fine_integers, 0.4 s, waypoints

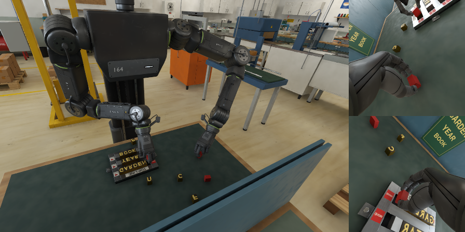R 251 -1 917, -11 0 -99, 99 -8 -11, 19, tips 12 23 104, 21 53 105, 6 55 105, -9 36 47, -18 35 42. L 306 240 896, 0 0 -100, -37 93 0, 28, tips 13 -18 104, 20 -60 105, 5 -59 106, -8 -33 55, -18 -33 50. Base. Camera 751 -171 1474, -73 42 -54, 46 88 5
25139,-96,91750,-22577,-20734,1227,1922,1227,2253,10411,2074,5338,10536,581,5531,10468,-882,3575,4688,-1836,3542,4241,30560,24042,89582,5871,-30862,42,2831,1289,-1841,10442,1965,-5963,10535,508,-5902,10558,-796,-3336,5519,-1779,-3297,4978,0,0,0

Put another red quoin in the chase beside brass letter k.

25042,-573,90619,-22957,-20472,1201,436,1420,3785,9950,1916,4460,10251,500,4929,10209,-902,3600,4685,-1804,3543,4234,30475,24078,88705,5762,-30892,25,639,1296,-2438,10448,1967,-5171,10541,509,-5479,10575,-880,-3336,5491,-1765,-3305,4979,-4,1,0
